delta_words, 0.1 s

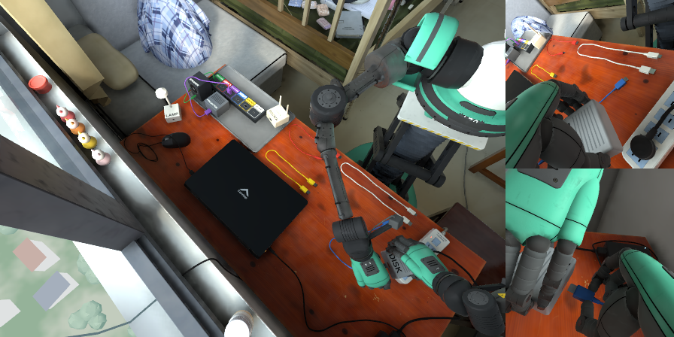R 320 775 33, 35 93 9, 32 -3 -95, 5, tips 18 32 107, 18 59 108, 6 45 63, -10 43 56, -22 42 51. L 403 756 52, 0 100 -1, 26 -1 -97, 69, tips 15 -9 125, 21 -93 125, 4 -94 125, -12 -94 121, -28 -89 109. Base. Camera 878, -3 91 41, 100 3 0

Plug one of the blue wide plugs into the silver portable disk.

R right 2 down 1 close 5t500507497i502491495m500500500r500500500l500500500 L up 1 tipaway 0 close 14t505441476i499536496m500520498r501510500l500500500 B500500500
